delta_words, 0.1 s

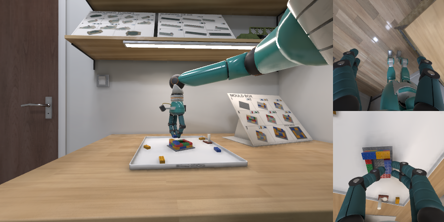R 47 104 509, -1 100 1, -43 -1 90, 12, tips 0 -16 145, 12 14 147, -12 13 147. L -377 -58 59, 0 100 0, 70 0 72, 126, tips 0 75 145, 12 -74 147, -12 -74 147. Base. Head -46 0. Camera 161, 0 0 100, 100 0 0

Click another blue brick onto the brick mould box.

R down 1 near 1 tipaway 0 close 12t500505498i500496499m500496499 L right 0 B500500500 E501500
